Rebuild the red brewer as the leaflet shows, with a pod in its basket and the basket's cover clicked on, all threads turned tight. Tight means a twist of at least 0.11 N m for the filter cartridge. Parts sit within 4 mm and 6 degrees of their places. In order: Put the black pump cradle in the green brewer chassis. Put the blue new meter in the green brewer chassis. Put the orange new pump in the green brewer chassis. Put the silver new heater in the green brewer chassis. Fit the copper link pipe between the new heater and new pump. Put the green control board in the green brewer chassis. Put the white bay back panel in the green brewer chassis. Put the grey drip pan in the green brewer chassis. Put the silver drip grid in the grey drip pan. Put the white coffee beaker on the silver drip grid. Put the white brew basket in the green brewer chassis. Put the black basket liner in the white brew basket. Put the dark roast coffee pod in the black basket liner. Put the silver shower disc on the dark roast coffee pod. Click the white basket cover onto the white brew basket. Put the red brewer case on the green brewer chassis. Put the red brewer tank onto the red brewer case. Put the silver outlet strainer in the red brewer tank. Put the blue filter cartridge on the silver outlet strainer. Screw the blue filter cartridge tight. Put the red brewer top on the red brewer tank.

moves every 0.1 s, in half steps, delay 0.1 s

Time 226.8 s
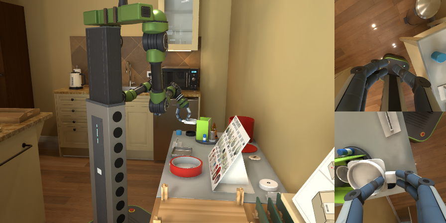C514 R531634735509600497407510536023t500479645i512519646m488520647e487593661 L483637785500600500579500439008t500513646i512488646m488488647e412594732

R514496494503500508500
R519496489
R524498488
R532498485
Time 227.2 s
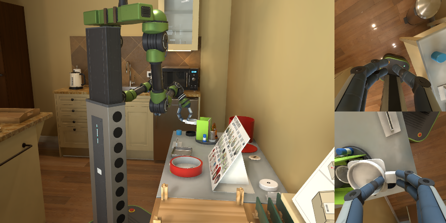C514 R533634734505600498407505536023t500479645i512519646m488520647e487593661 L483637785500600500579500439008t500513646i512488646m488488647e412594732

R540498482
R547498479
R551500479
R554500478
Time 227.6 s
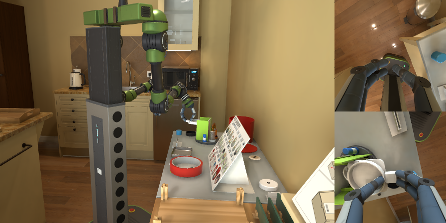C514 R539634732504600498407505536023t500479645i512519646m488520647e488593660 L483637785500600500579500439008t500513646i512488646m488488647e412594732

R551500479
R540500482
R527502487
R518504491
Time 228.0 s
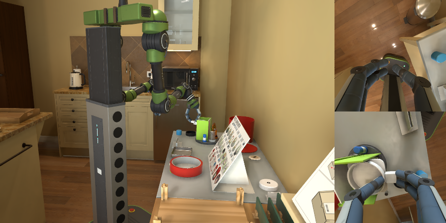C514 R548634729504600498407505536023t500479645i512519646m488520647e490592660 L483637785500600500579500439008t500513646i512488646m488488647e412594732

R510506494
hold
hold
hold
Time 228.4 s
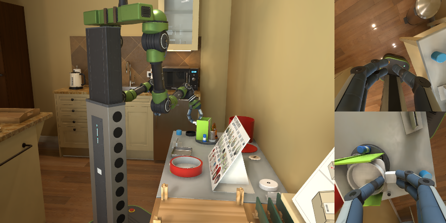C514 R550635728505600498407505536023t500479645i512520646m488520647e490592660 L483637785500600500579500439008t500513646i512488646m488488647e412594732

R499498497t500509497i500492497m500492497 L511498492t500503500i500497501m500497500
R499496497t500503499i500497499m500497499 L529498483500502500500
R499494497t500499500i500501500m500501500 L560498470500506500500i500497500m500497500
R501492498t500498500i500502500m500502500 L588500459500508500500
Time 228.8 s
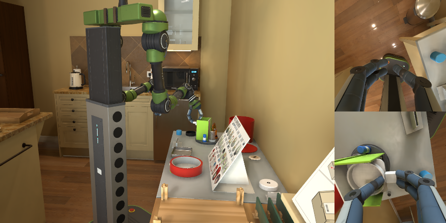C514 R550635728505600498407505536024t500479645i512520646m488520647e490592660 L485637784500600500579500439012t500515646i512486647m488486647e412593732

R500484500t500497500i500503500m500503500 L610500451500510500500
R501472498t500496500i500504500m500504500 L619498446500510500500
R502446496502502501500t500497500m500504500 L623500443501510498500
R511424492i500503500 L624504442501510498500
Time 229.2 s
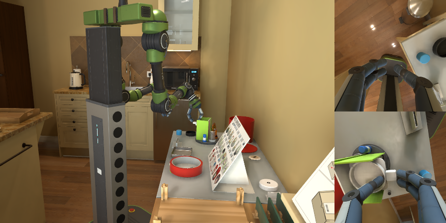C514 R550633728505600498407505536030t500476645i512523647m488523647e490592660 L501637777499600500576501435014t500516646i512485646m488485647e420592736

R535420480500506500500t500499500 L622522441499510497500
R563434465500512500500 L618542443499510497500
R592458448499516502500 L611566449499510497500
R609478439499520502500 L600580454501508498500
